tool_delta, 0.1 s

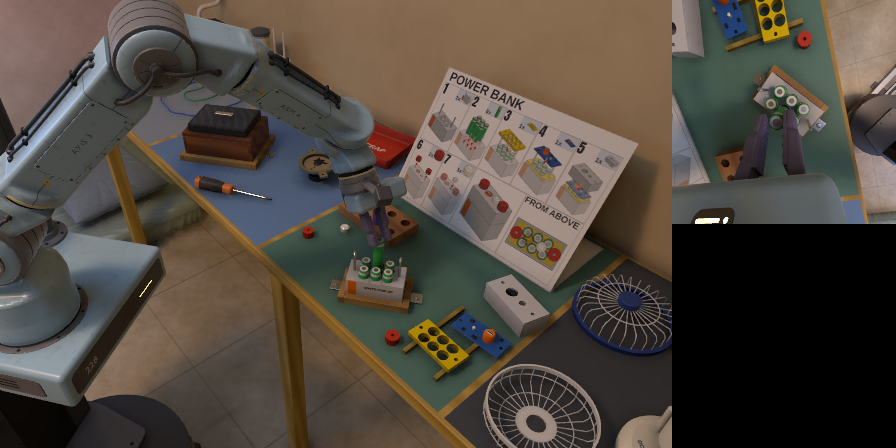R 67 600 700, 28 87 -41, -82 -1 -58, 17. Base. Camera 725, 0 63 78, 100 0 0

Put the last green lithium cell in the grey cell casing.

R499500503500500500497 B500500500
